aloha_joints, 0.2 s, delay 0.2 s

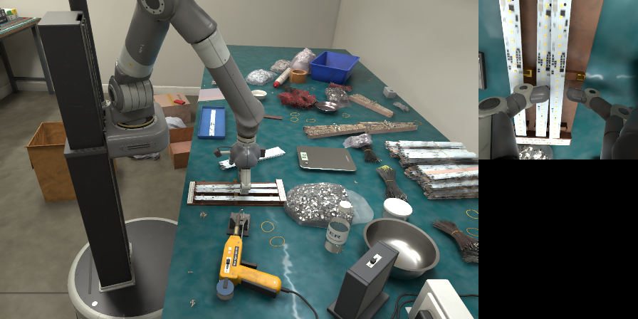R joints 71 31 39 130 -45 36 -90, 382 -227 26, 0 3 -100, 23 97 3, 23, tips 0 -24 158, 30 124 157, 0 22 160, -30 124 157. Torso joints 672. Base. Camera 40 -1093 727, 30 79 -54, 95 -32 5
[1.239, 0.535, 0.678, 2.275, -0.781, 0.629, -1.576, 0.15, 0.000, -0.024, 0.158, 0.030, 0.124, 0.157, 0.000, 0.022, 0.160, -0.030, 0.124, 0.157, 0.672, 0.000, 0.000, 0.000]

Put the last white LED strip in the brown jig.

[1.239, 0.535, 0.679, 2.276, -0.781, 0.630, -1.575, 0.07, 0.000, -0.019, 0.158, 0.030, 0.124, 0.157, 0.000, 0.014, 0.160, -0.030, 0.124, 0.157, 0.672, 0.000, 0.000, 0.000]
